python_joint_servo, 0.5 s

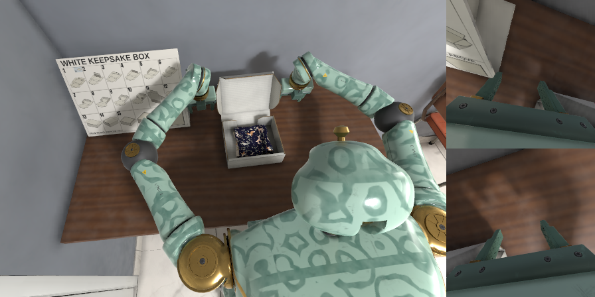R joints 110 21 -82 73 -138 108 19, 695 -129 77, 25 -1 -97, -6 -100 0, 77. L joints 110 34 -82 77 -136 107 11, 694 223 78, 25 2 -97, 5 -100 -1, 73. Torso joints 139. Base. Camera 108 194 764, 50 -4 -87, -13 -99 -2
right.servo_j([1.921, 0.375, -1.436, 1.266, -2.413, 1.890, 0.328])
right.gripper.move(0.077)
left.servo_j([1.921, 0.595, -1.435, 1.347, -2.370, 1.862, 0.196])
left.gripper.move(0.073)
torso.move(0.139)
base.move(0.000, 0.000, 0.000)

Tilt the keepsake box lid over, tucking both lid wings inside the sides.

right.servo_j([1.927, 0.347, -1.444, 1.264, -2.420, 1.900, 0.349])
right.gripper.move(0.098)
left.servo_j([1.923, 0.575, -1.437, 1.359, -2.374, 1.871, 0.221])
left.gripper.move(0.098)
